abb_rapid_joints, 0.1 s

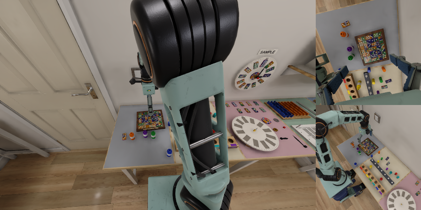R joints -49 20 -35 104 13 60 95, 459 155 1040, 0 -1 -100, 100 7 0, 138. Torso joints 361. Base. Head -3 45. Camera 1 130 1500, 71 -4 -71, -5 -100 0
MoveAbsJ [-48.7,20.1,-34.9,103.8,12.7,60.1,95.0], vmax, fine, tool0;
g_MoveTo 137.7;
Set_torso [361.4];
Set_base [0.0,0.0,0.0];
Set_head [-3.0,45.0];

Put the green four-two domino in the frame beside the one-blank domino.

MoveAbsJ [-49.4,19.3,-35.0,103.9,12.1,61.1,95.9], vmax, fine, tool0;
